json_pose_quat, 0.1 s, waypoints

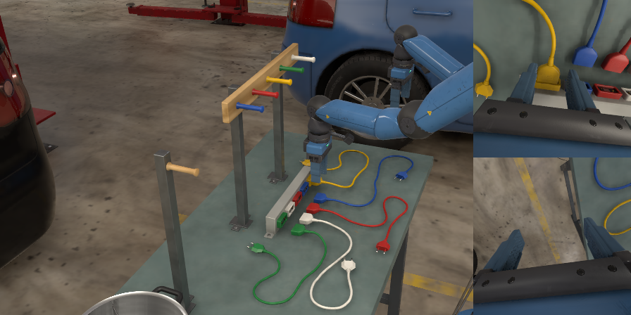R 531 -341 158, 0 0 -100, 0 100 0, 94. L 627 83 58, -1 1 -100, -12 99 1, 46. Base. Camera -31 1432 980, 51 -71 -49, -83 -55 -6
{"right": {"position": [0.531, -0.341, 0.158], "rotation": [0.000, 0.000, -1.000, 0.000], "gripper": 0.094}, "left": {"position": [0.627, 0.083, 0.058], "rotation": [0.003, 0.058, -0.998, -0.003], "gripper": 0.046}, "base": [0.000, 0.000, 0.000]}

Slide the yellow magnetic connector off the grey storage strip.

{"right": {"position": [0.530, -0.341, 0.159]}, "left": {"position": [0.629, 0.079, 0.037], "rotation": [0.000, 0.052, -0.999, 0.000]}}
